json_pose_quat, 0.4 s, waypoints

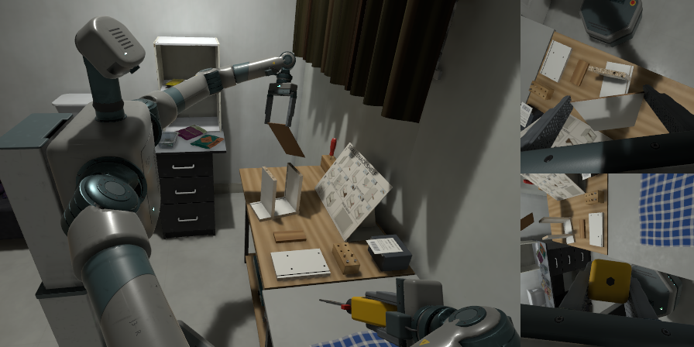R 568 -407 395, 0 72 -69, -15 -69 -71, 42. L 578 530 409, -17 -36 -92, -54 81 -22, 119. Base. Camera 272 -763 909, 16 85 -50, 99 -16 4
{"right": {"position": [0.568, -0.407, 0.395], "rotation": [0.390, -0.918, 0.067, 0.028], "gripper": 0.042}, "left": {"position": [0.578, 0.530, 0.409], "rotation": [0.130, 0.264, -0.944, 0.152], "gripper": 0.119}, "base": [0.000, 0.000, 0.000]}

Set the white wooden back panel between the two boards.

{"right": {"position": [0.569, -0.407, 0.395], "gripper": 0.032}, "left": {"position": [0.579, 0.531, 0.408], "rotation": [0.112, 0.215, -0.961, 0.132], "gripper": 0.109}}
